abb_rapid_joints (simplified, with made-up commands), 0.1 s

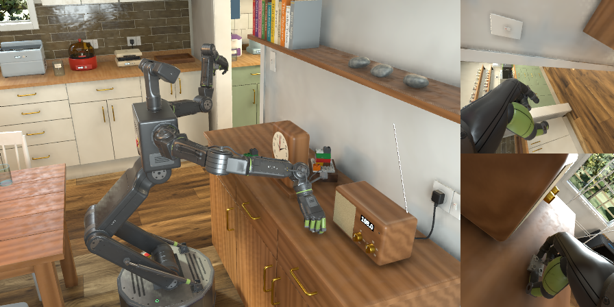R joints 105 69 -121 61 66 -71 85, 475 -679 -4, -1 0 -100, 10 -99 -1, 17, tips 17 21 107, 18 64 108, 6 43 69, -10 40 61, -21 40 55. L joints 79 24 12 87 -22 -114 -55, 481 540 303, -8 61 -79, -99 -12 1, 26, tips 15 -18 124, 15 -75 126, 7 -43 74, -10 -40 66, -22 -39 59. Torso joints 333. Base. Camera -191 -1800 888, 27 87 -41, 95 -31 -2
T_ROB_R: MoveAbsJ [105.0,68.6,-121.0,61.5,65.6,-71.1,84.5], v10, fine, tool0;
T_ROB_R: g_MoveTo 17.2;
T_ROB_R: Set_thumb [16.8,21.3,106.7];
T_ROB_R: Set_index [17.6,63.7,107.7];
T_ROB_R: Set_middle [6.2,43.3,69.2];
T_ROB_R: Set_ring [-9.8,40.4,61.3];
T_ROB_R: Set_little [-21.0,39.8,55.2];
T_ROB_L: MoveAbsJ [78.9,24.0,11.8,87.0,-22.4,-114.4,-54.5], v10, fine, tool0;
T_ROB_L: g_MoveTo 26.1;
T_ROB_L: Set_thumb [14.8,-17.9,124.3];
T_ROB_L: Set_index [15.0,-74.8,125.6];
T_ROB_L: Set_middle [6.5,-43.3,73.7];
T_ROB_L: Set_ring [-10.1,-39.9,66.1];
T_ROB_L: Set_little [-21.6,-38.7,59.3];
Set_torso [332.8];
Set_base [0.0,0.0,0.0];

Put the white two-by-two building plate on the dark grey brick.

T_ROB_R: MoveAbsJ [105.6,69.0,-120.9,62.4,65.2,-71.9,84.8], v40, fine, tool0;
T_ROB_R: g_MoveTo 2.4;
T_ROB_R: Set_thumb [16.7,23.5,105.5];
T_ROB_R: Set_index [18.0,59.4,105.8];
T_ROB_R: Set_middle [6.2,43.3,66.2];
T_ROB_R: Set_ring [-9.8,40.4,58.3];
T_ROB_R: Set_little [-21.0,39.8,53.2];
T_ROB_L: g_MoveTo 25.6;
T_ROB_L: Set_thumb [14.7,-18.1,124.3];
T_ROB_L: Set_index [14.9,-75.0,125.6];
T_ROB_L: Set_middle [6.5,-43.2,73.8];
T_ROB_L: Set_ring [-10.1,-39.9,66.2];
T_ROB_L: Set_little [-21.3,-38.6,59.2];
Set_base [0.1,0.0,0.0];
